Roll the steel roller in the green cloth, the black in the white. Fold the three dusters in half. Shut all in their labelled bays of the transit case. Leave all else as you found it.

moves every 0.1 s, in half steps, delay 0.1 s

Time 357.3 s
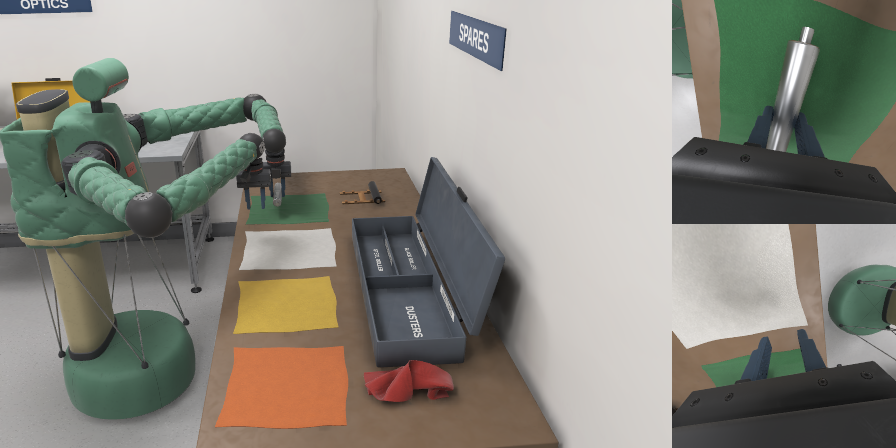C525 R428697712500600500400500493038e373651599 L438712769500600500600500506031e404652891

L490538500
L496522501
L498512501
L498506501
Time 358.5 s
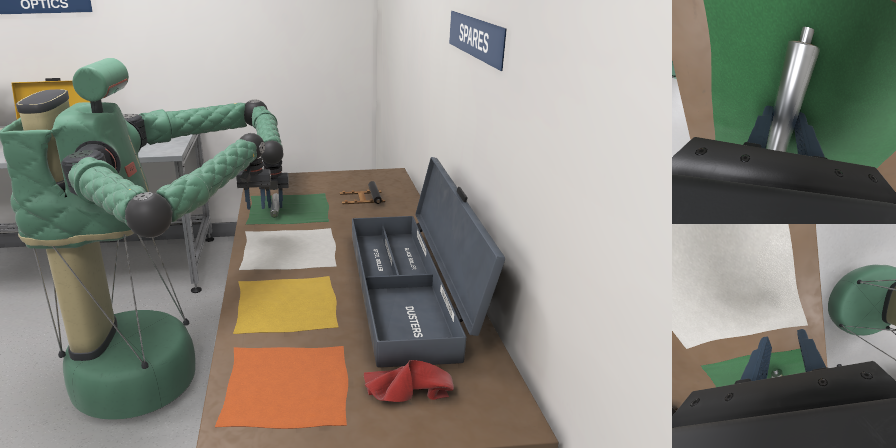C525 R428698712500600500400500493038e373651599 L437721769500600500600500506031e405658891

L497496500e504498492
hold
hold
hold
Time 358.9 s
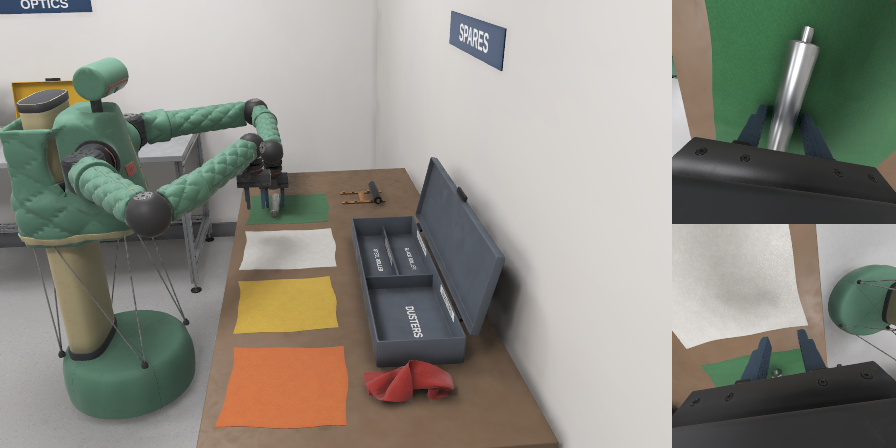C525 R428698712500600500400500493038e373651599 L437721769500600500600500506046e405656890

hold
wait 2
R495500511 L497488502
R493502520500500500497 L497478502
R489506535 L498462501
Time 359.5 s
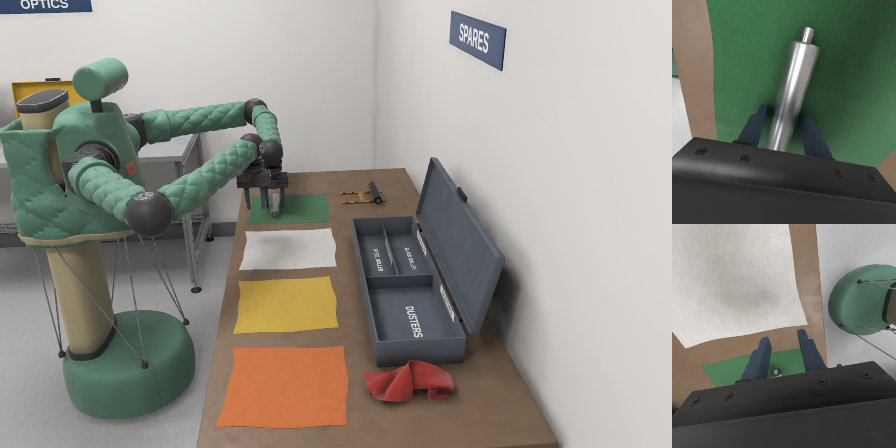C525 R428698713500600500400500493038e374651599 L437720769500600500600500506046e405656890

R486510548500502500500 L497452502500500500497
R483514557 L487448512
R482512560 L478456524
R482512560e543504538 L466476535500500500496
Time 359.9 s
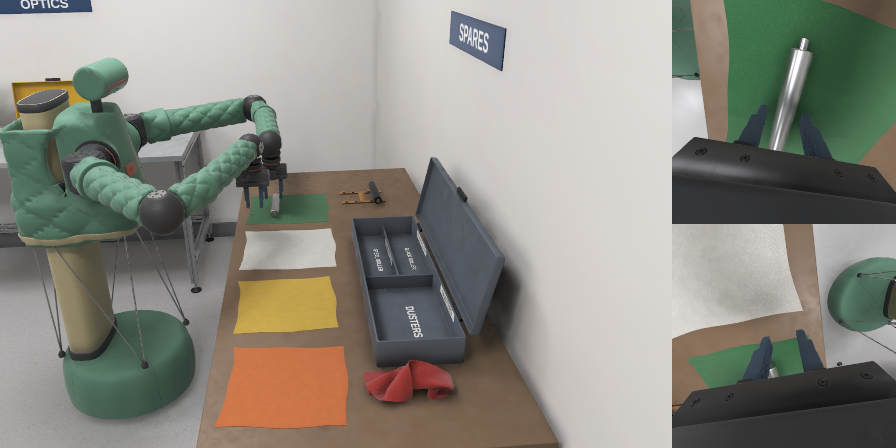C525 R425701723500600500400500493035e380652605 L436711770500600500600500506043e404652892

R481514561500500500497e544500542 L458492541500500500494
R482518560e544506547 L455500543
R485522558 L455502543500500500497
R489524555500502500500 L456500542e474502539
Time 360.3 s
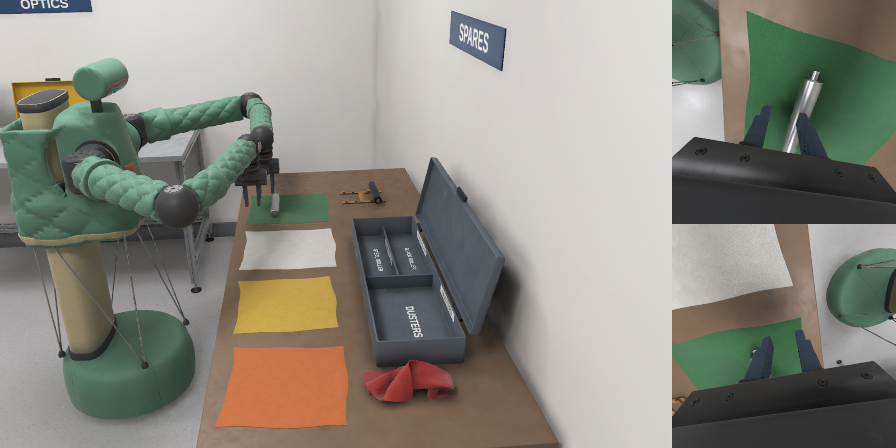C525 R422705735500600500400500493032e388652613 L428709778500600500600500506034e399651900

R490530554 L456504542e472502540
R492536550 L460516537
R496540545 L468530531
R497540530 L483538517
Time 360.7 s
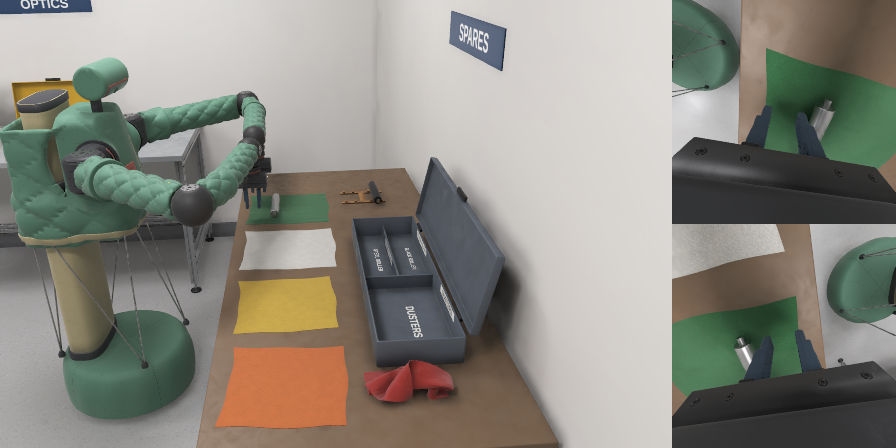C525 R420712746500600500400500494032e396655622 L419712786501600500600499506034e393652908

R498542514 L492540506500500500497
R500530503 L497530500
R497520500 L497518500
R497510500 L497510500
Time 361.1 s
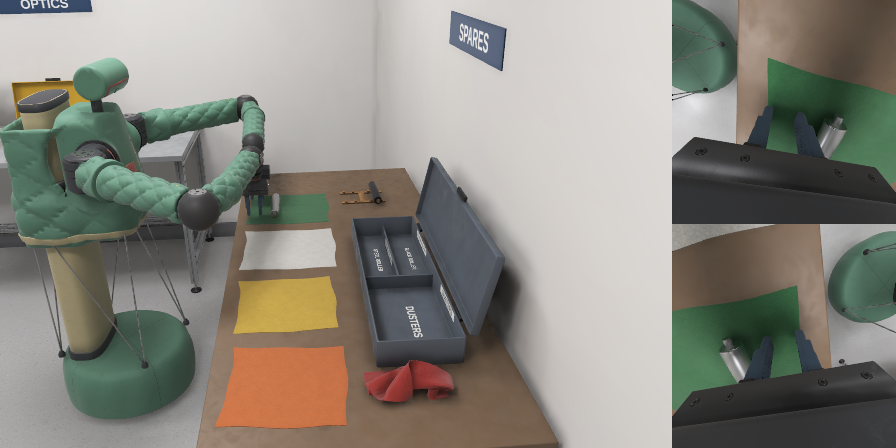C525 R420720749499600500400499494032e399660625 L418720788500600500600500506031e391656911

R497506500 L497506500
R498506501 L497506500
R500506500 L500506500
R500504500 L500504500
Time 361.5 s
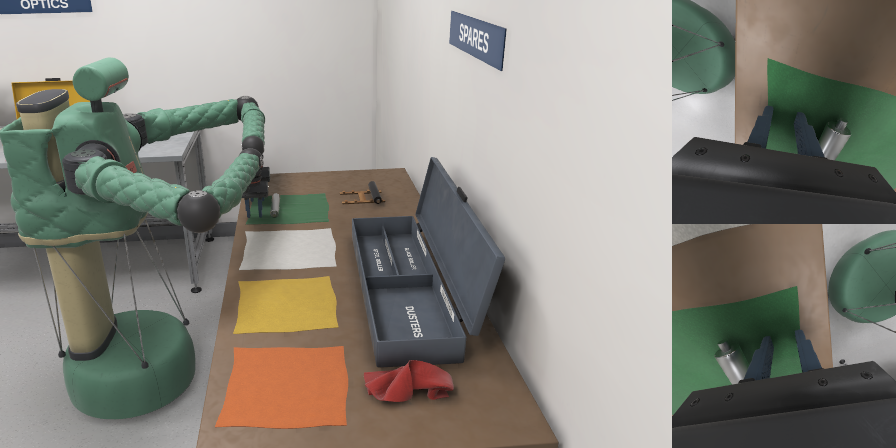C525 R420722749500600500400500494032e399661625 L418722788500600500600500506031e391658911

R498502501 L497502500
L497500500
R497500500
hold
hold
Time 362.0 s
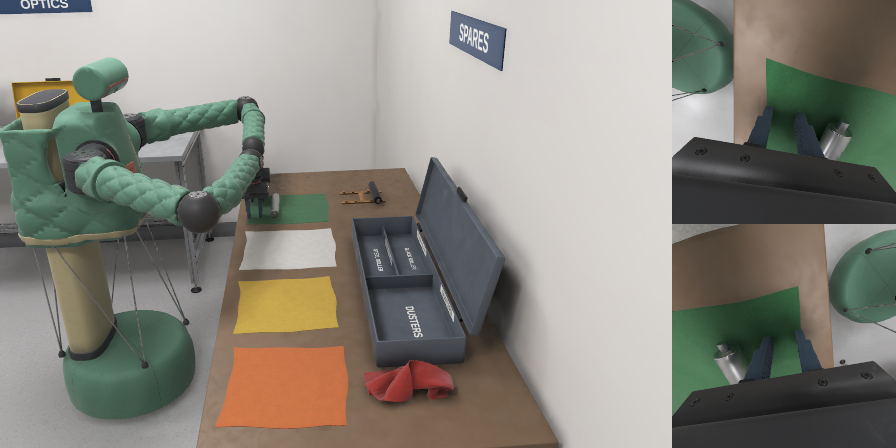C525 R420722749500600500400500494032e399662625 L418722788500600500600500506031e392658911

R502500499500500500493 L502500499500500500494
R504500499500500500490 L506500501500500500490
R506500501500500500490 L506500501500500500490
R506500501500500500490 L506500501500500500490
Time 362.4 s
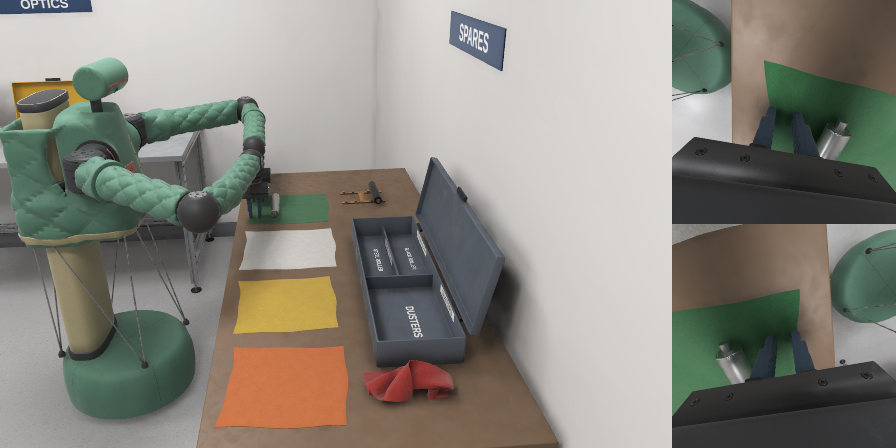C525 R421722749500600500400500494016e399662625 L419722788500600500600500506022e392658910

R507500500 L507500500500500500490
R508500501500500500494 L507500500500500500490
R508500501500500500494 L507500500500500500494
R508500501499500498495 L508500501499500498494
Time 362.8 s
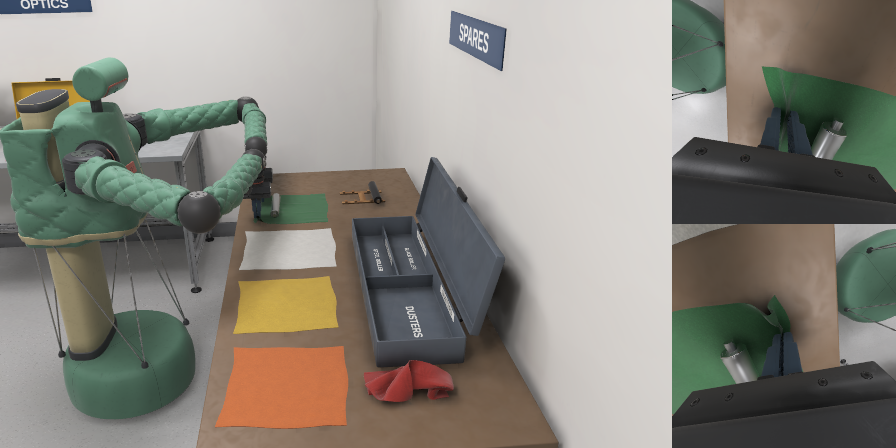C525 R423722749499600500400499494002e399662626 L420722788500600500600500506012e392658910

L506500501499500498495
hold
R500500500
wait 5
R500496500501498502500 L500496500501500502500
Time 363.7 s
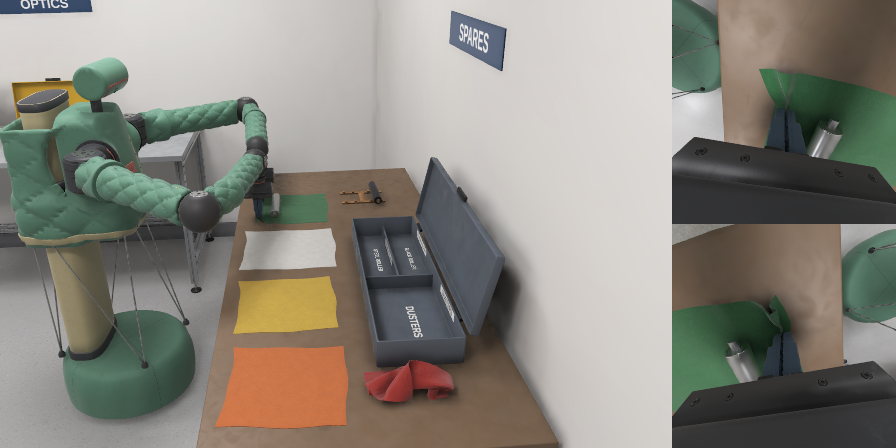C525 R424722749500600500400500494002e400662626 L422722788500600499600500506002e392659910

R500492500 L500490500
R500482497501500504500 L502480499500500503500e504492492
R500472497499500506500e503500500 L502472499499500506500e505488494
R504470499498500511500e508488511 L504470499500500510500
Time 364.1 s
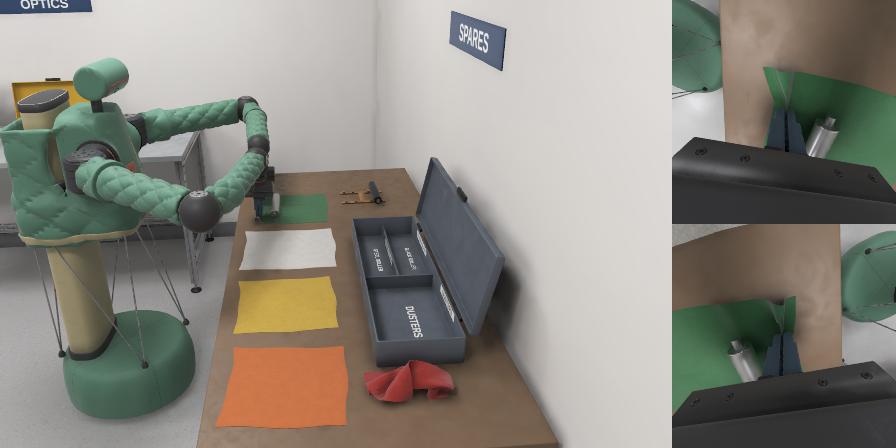C525 R424720749497600500400497494002e399662626 L422720788498600500600502506002e392657910

R507472500498500514500e512484516 L507472500499500516500
R511472502497500517500 L511474502499500518500
R511476502499500518500 L511476502500500520500
R516478501499500523500 L516476501500500520500
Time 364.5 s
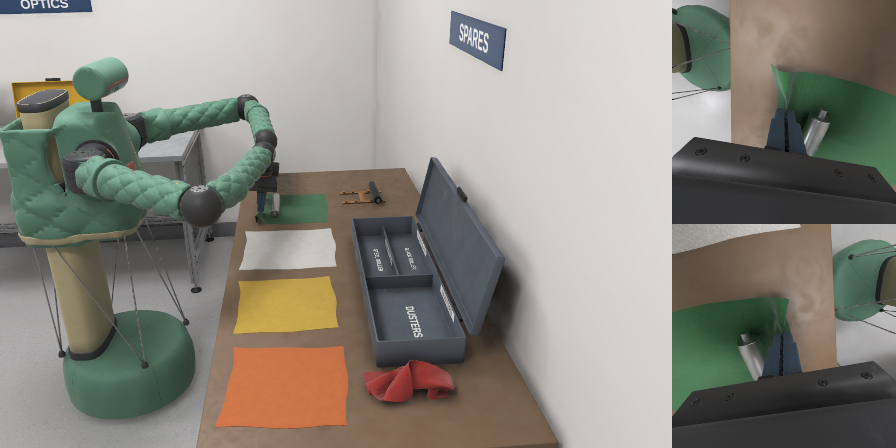C525 R426715749487599499401487494002e401658628 L424715788487599499599513506002e393655909

R517482500498500524500 L518482501499500523500
R520484500498500524500 L518486501498500524500
R520486503498500524500 L520486500499500526500
R521488502499500526500 L521486502499500526500
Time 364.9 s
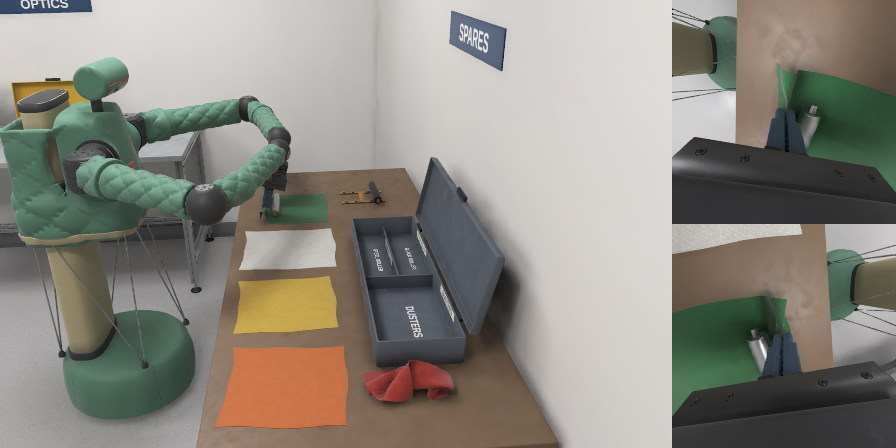C525 R431712749470595498405470494002e403659631 L428712788470595498595530505002e395656906

R521490502499500526500 L521488502499500526500
R521494502499500526500 L521494502499500526500
R520498500499500526500 L520500500499500526500e520516470
R520502500497500527500e521516539 L521504502499500526500
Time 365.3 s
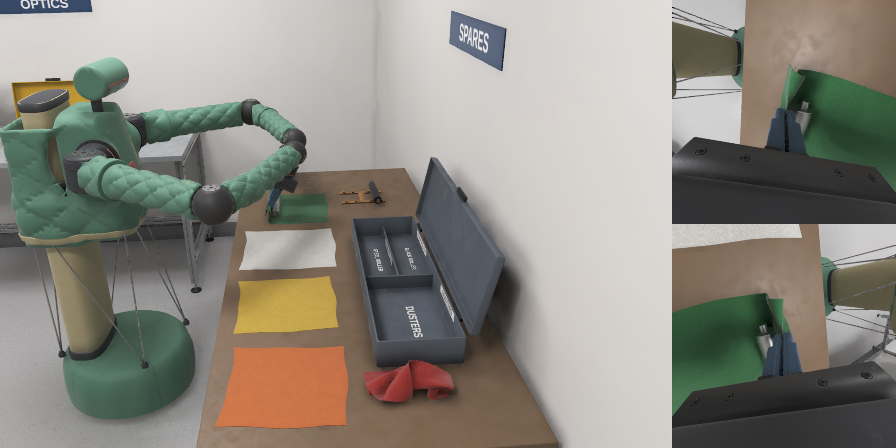C525 R436710750453588498412453494002e406661636 L433710788453588497588547505002e398659901

R520504500497500527500e522500541 L521504502501500524500e519526469
R518504501498500521500e519488536 L517504503500500520500e519530469
R516508501498500514500e517498530 L512510503499500516500e514532475
R510500503499500508500e513498525 L510502500499500508500e512514479
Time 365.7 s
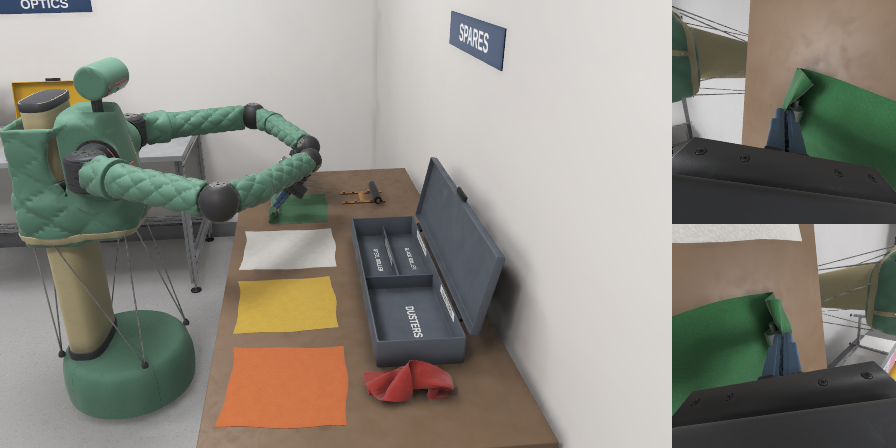C525 R440712750438578497422438495002e409661642 L438712789439579497579561505002e401662896

R503502500 L504502499499500506500
R499500498500500503500
hold
R500498500
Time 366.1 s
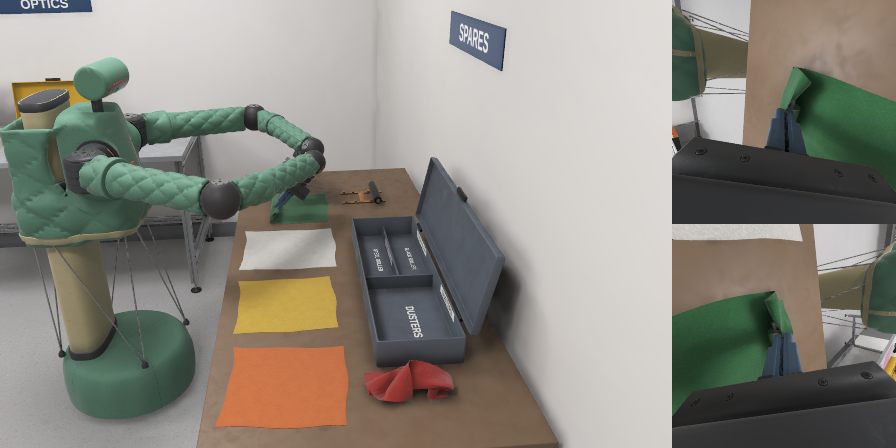C525 R441713750436576496424435496002e411660644 L439712789436577496577564504002e402663895

hold
L498498501
hold
L497498500
R498498497 L499498498
hold
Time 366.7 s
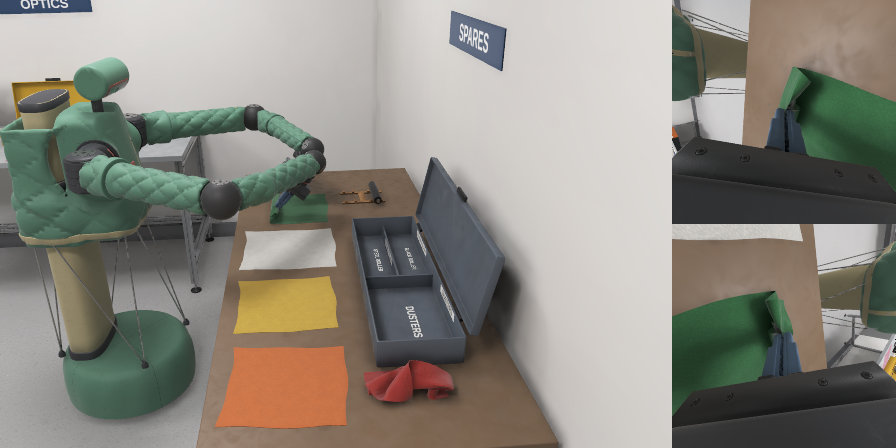C525 R441713750436576496424435496002e411660644 L439713789436577496577564504002e402663895

hold
hold
L500498500500500500509
L503498500500500500520
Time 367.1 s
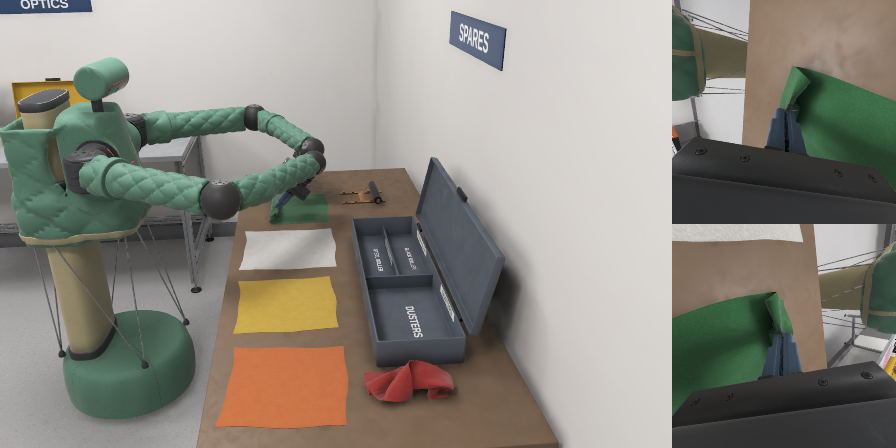C525 R441713750436576496424435496002e411660644 L439713789436577496577564504002e402663895

L506496501
L508496501500500500504
L510496500500500497500
L510496500501500494504
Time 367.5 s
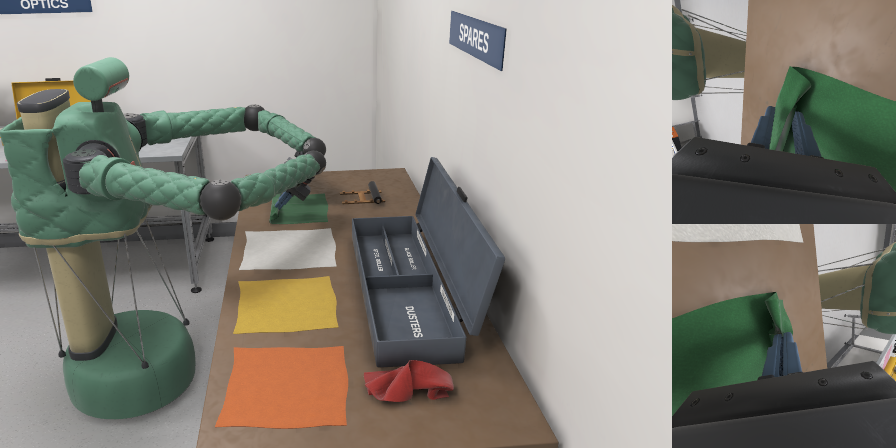C525 R441713749436576496424435496002e411660644 L441713789436577496577564504026e403663894

L513492501501500492500
L516490501501500487503
L516488501501500484500
L514486502501500482503
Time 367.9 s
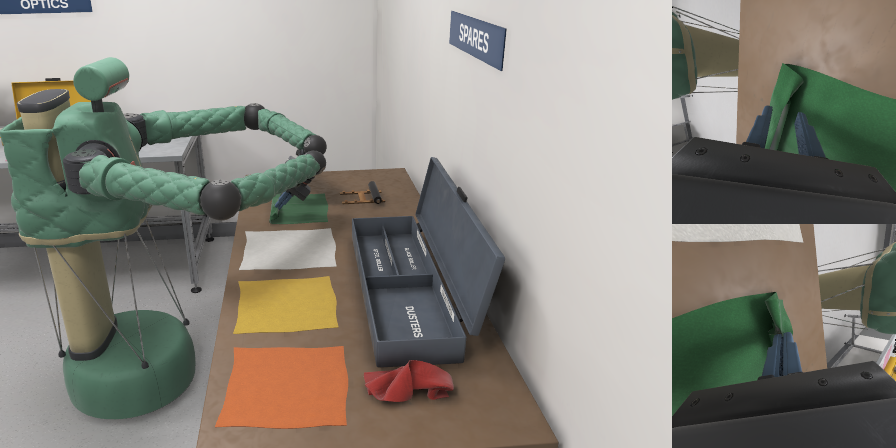C525 R441713749436576496424435496002e411660644 L444712789442581496581558505033e403662894

L508484501502500479500
L503484500501500477500
L500488500501500484500
hold
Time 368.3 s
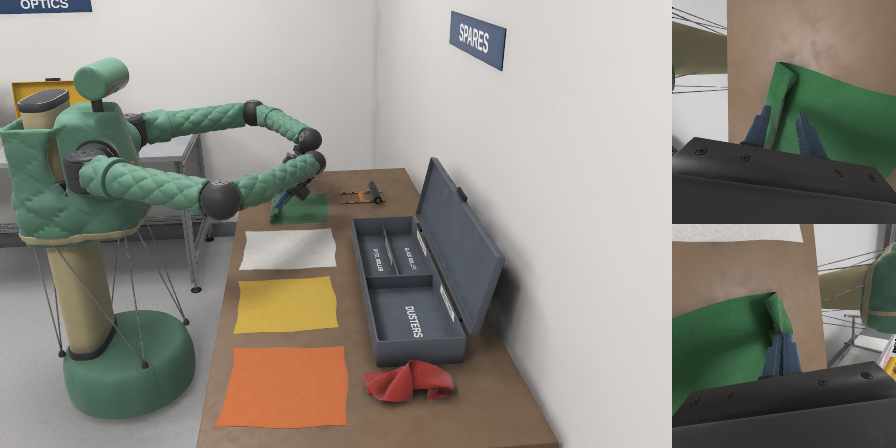C525 R441713749436576496424435496002e411660644 L446709789454589497589546505036e402658896

hold
hold
R500496500500500500510 L498496501499502496500e502496496
R503496500500500500520 L498492504498506491505
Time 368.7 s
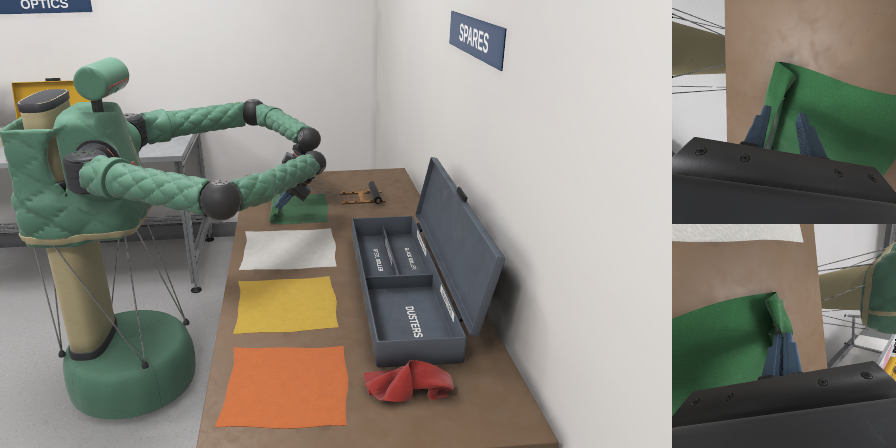C525 R442713749435576496424435496002e411660644 L446709789455589497589545505036e402658896

R506496501 L498484507499510481500
R507496502502500499506 L499480508498512474506
R508496501500500497500 L500478510498514470500
R511496502499500496503 L500480510498516470504
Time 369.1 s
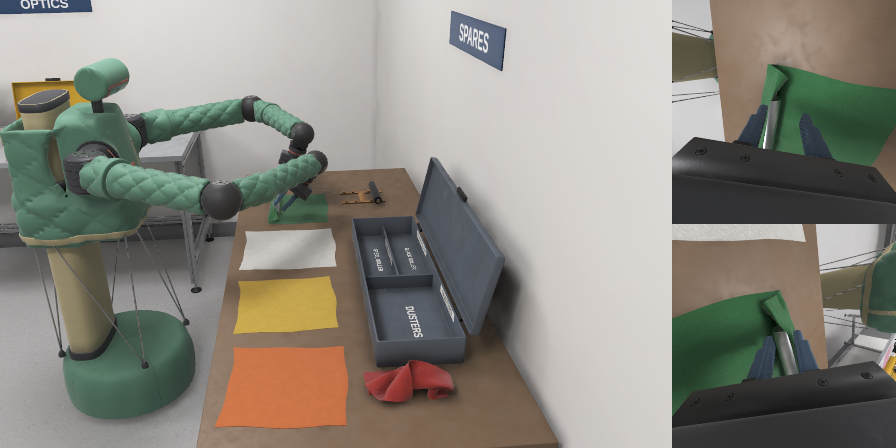C525 R443713750436577497424436495027e411660645 L447706791468595499595532498046e400654899

R514492502501500492500 L498482507500518470500
R516488501501500487503 L498484507501520472505
R516484498500500483500e502484506 L497486502501522472500e498500501
R514480499503500480508e500480500 L496488501503524473505e495486506
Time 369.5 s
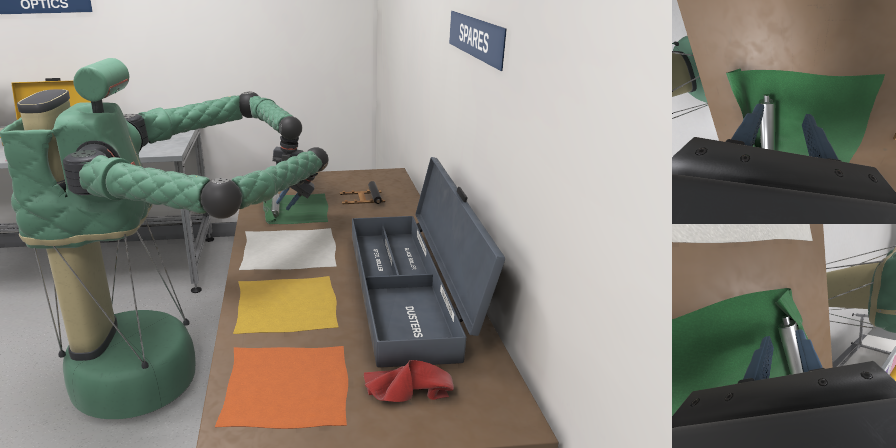C525 R446711750441581496419441495033e411659645 L447703792489599502598511485055e396651903

R510476493507502475500 L494490499504524472500
R504476485509504471509 L494492499505524474505
R503476478510504470500 L493492498507522475500
R504476475512504469509 L495492496507524475505
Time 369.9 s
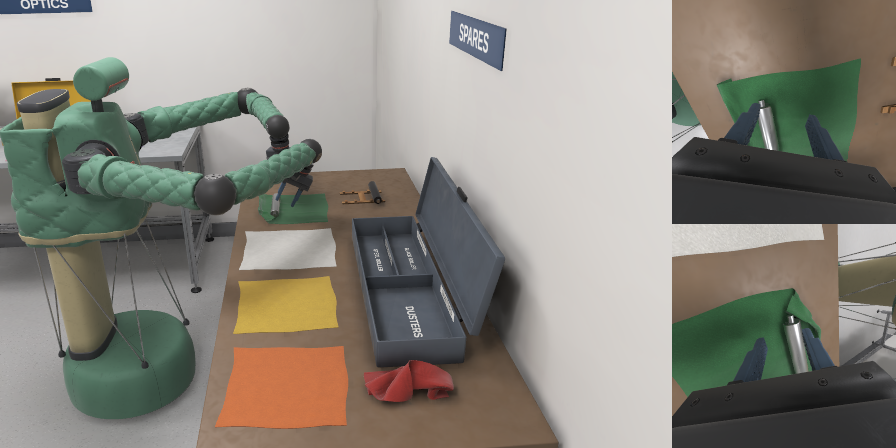C525 R449707748457590501410457495050e408654640 L446702792509599506594493468065e394647906

R504480468513504471500 L494494495507524475500
R504484458517506473508 L494496495507526475505
R502494449521504477500e450514432 L494494495508524477500
R500500443521504482507e445520429 L495494494508524477505e498494501
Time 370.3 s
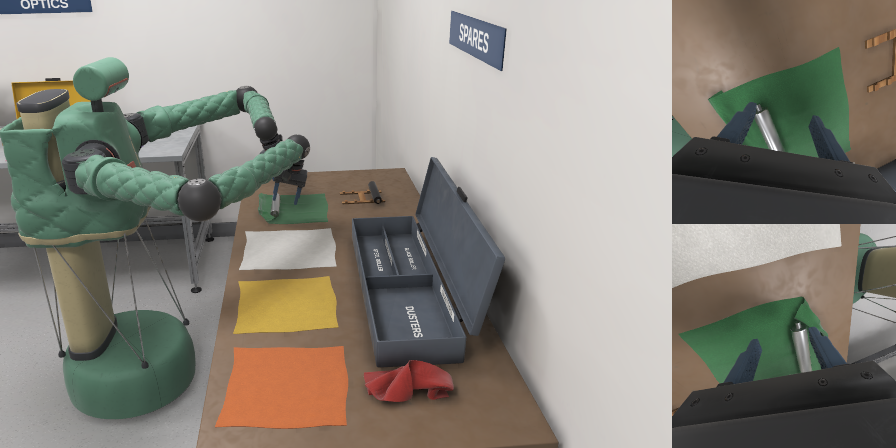C525 R450704740476596513403477494067e400653627 L445701791528596507585479451075e393645907

R499500441521504485500e445526431 L494496492509524476500e502496499
R501498440521502485507e441524434 L494490492511524475505e501488502
R497506442521502485500e439530438 L491500492511524477500e502500496
R500502443522502486505e437528442 L496496491512524476504e504496492
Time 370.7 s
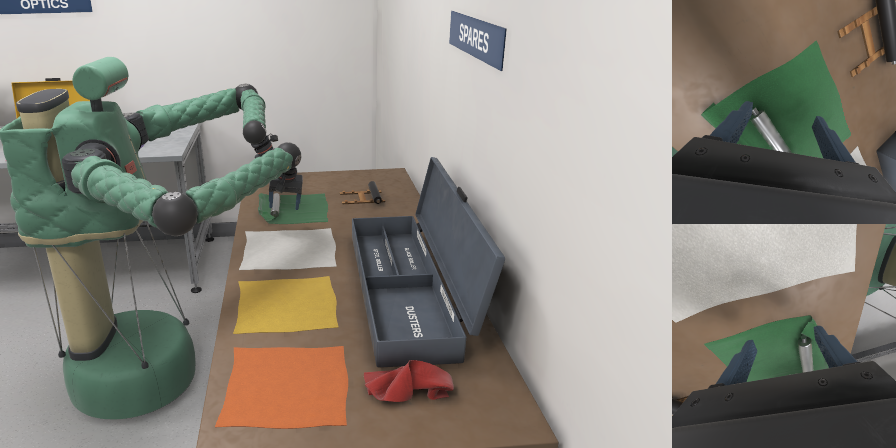C525 R450705728488595528401489493081e387656611 L444701789545589507570470436085e392644908

R499498448521502487500 L495496489513524478500
R500500456516502488500 L495496486515524477504
R499498471511502492500 L494498485516522478500
R499500481506502495500 L494498482518520477504
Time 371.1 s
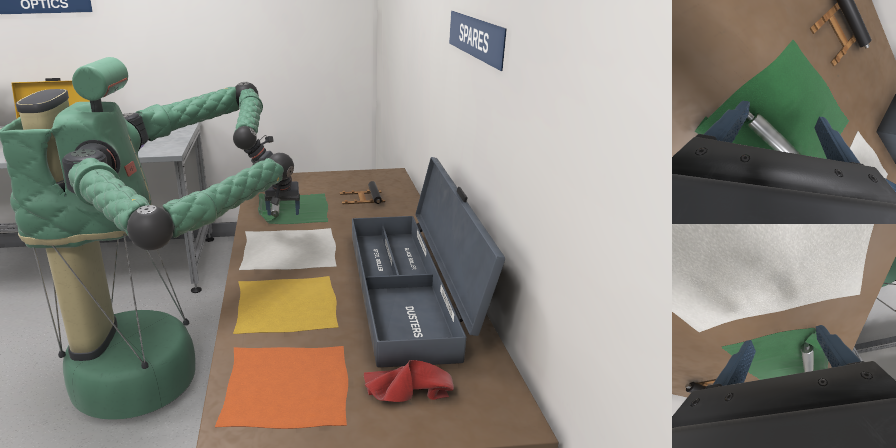C525 R450705717497591541400500494086e371661597 L443700786562578507550467420093e393641906

L495498479519520479500
R499496498502500499503 L496498478519518479503
R498496501500500500500 L495500476521518477500
L495500474523518478503
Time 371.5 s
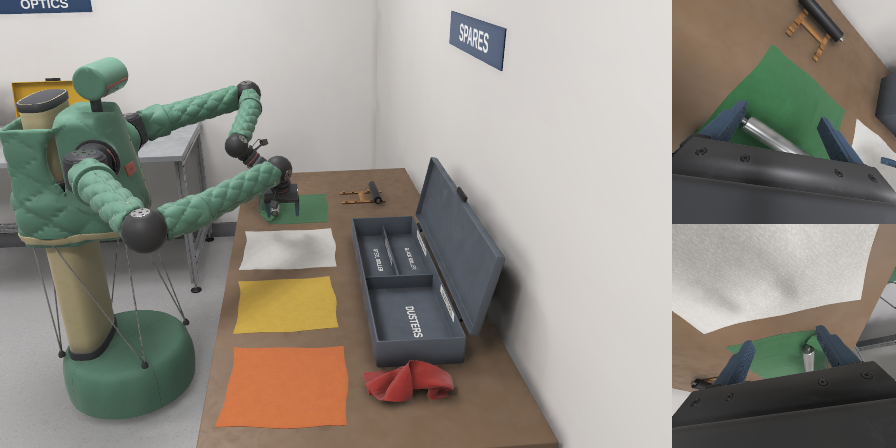C525 R450706716498590543400501495086e370662596 L443701782573568508536472411100e396639902

L497500475523516478500
L495500474522516479503
L494498475522516479500e522480452
L495498474523516478503e523482453
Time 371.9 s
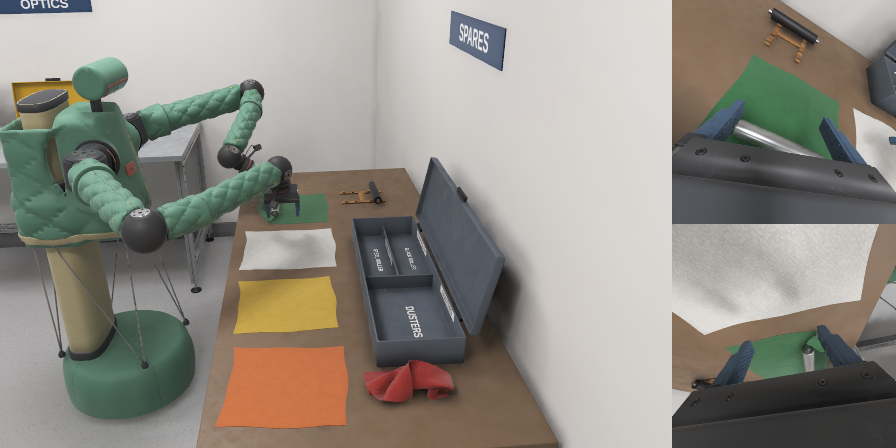C525 R450706716498591542400500495089e370662596 L442701776583555508521483404106e401636893

L495502474523516478500e523486453
L495508474521516482500
L496522481517512485500
L496534488510508490500
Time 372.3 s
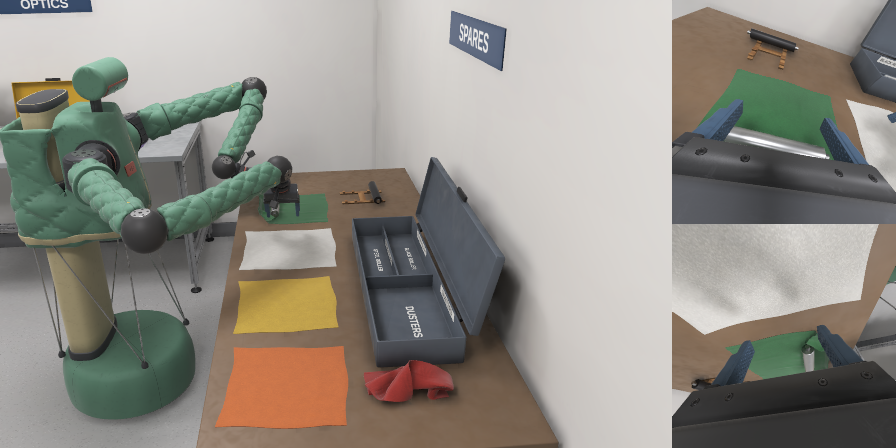C525 R450706716498591542400500495089e370662596 L442703770591541506508497400109e405632883

L496530495
L497518500
L497508502500500500500
R497496502
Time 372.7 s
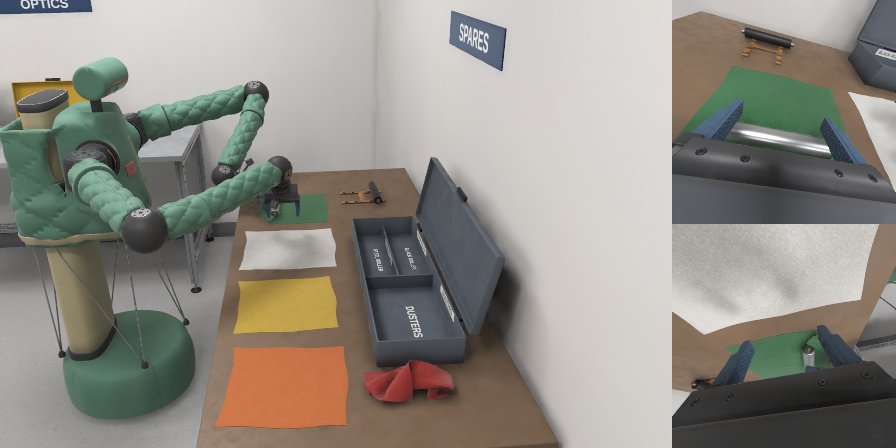C525 R450706716498591542400500495089e370662596 L442709769592538505506500400109e408635879

hold
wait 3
R500496503
hold
R498496504
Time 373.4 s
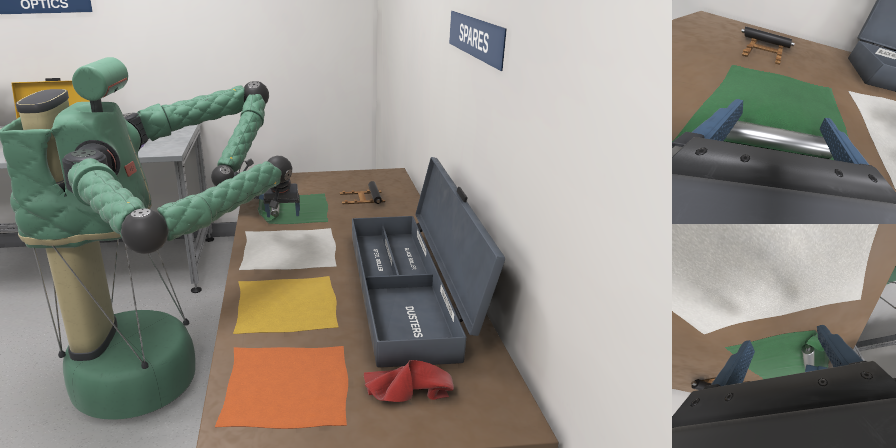C525 R450706716498591542400500495089e370662596 L442709769592538505506500400109e408635879

hold
hold
hold
R492496509497500500494 L490498503
R483494517493500500478 L478498501
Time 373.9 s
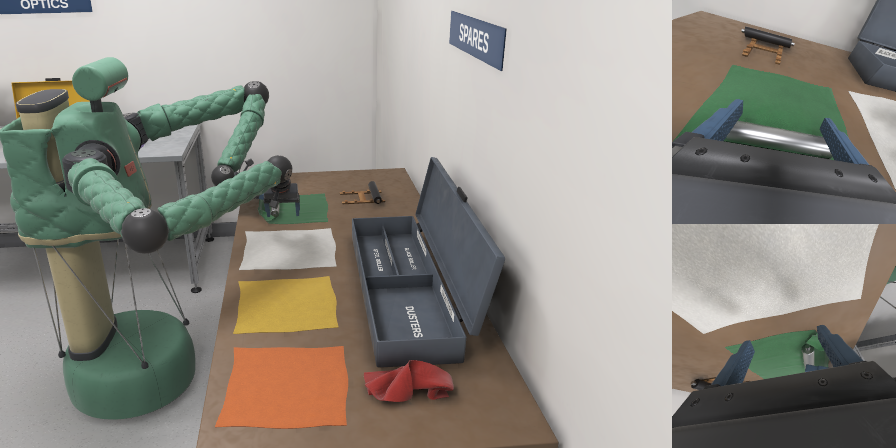C525 R450706716498591542400500495089e370662597 L441709769592538505506500400109e408635879

R466492532486500498500 L460498500
R456492545482500499466 L447498499
R451492551477500499500 L439500498
R449490555477498499490e552474544 L436500497e511508475
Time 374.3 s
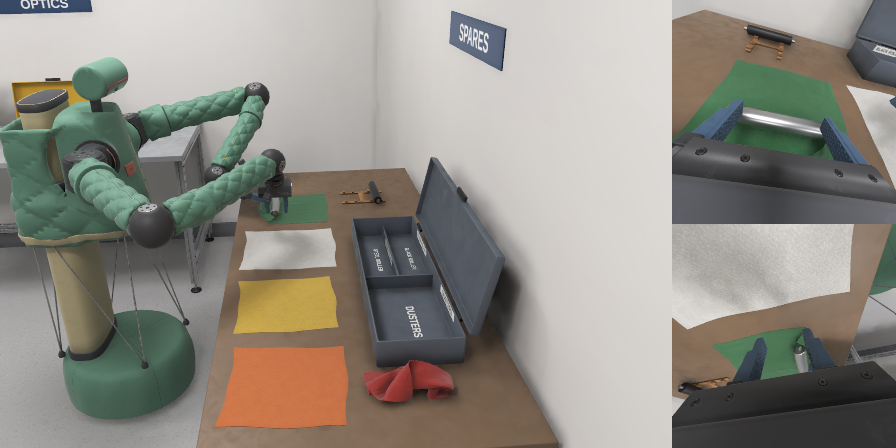C525 R443705723499595533400501495051e374660599 L433709769592538505506500400109e409636878

R452494560479498498500e555472551 L435500496
R459498562482500499496 L435498496
R464504569483500500500 L439500498
R469504570486500501497 L450498499
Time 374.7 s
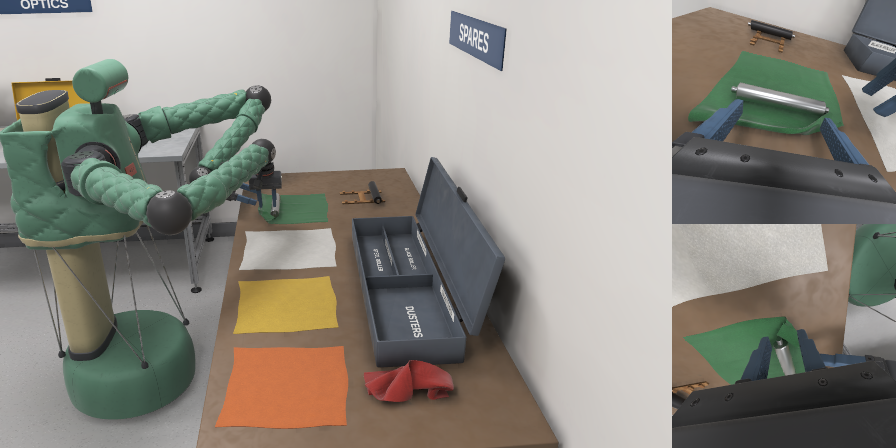C525 R434704735500598518400501494037e384654608 L420710768592538505505500400109e411639872

R469508572487500499500 L462500498
R472508570489500498496 L477498499
R470508571488500501500e558492576 L487498499
R470508571488500501497e556488580
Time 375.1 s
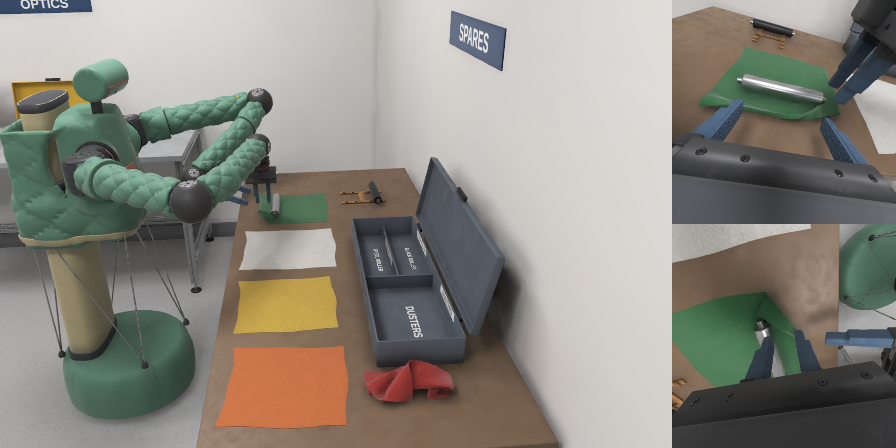C525 R428707750500600509400500494030e396652621 L413710767592538505506500400109e413641868

R474506566489500498500
R476506555490500500500
R482500540493500500500
R489500523
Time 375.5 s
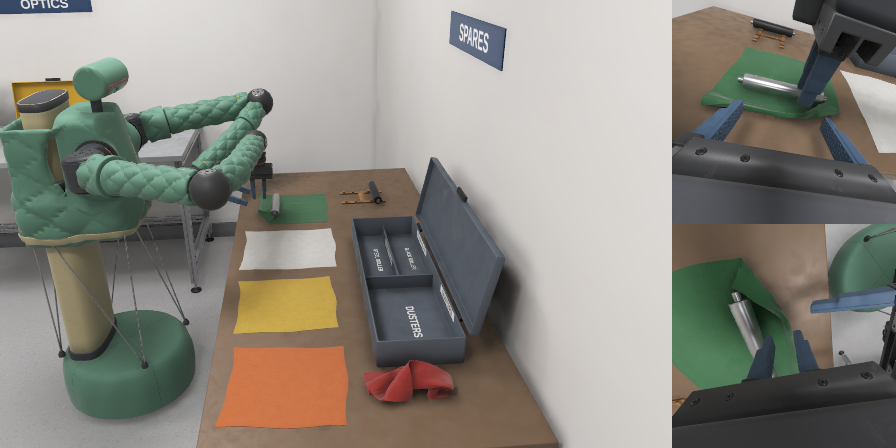C525 R424708762500600501400500494027e406649636 L413710767592538505506500400109e413641868

R494500512
hold
hold
hold
R497502502
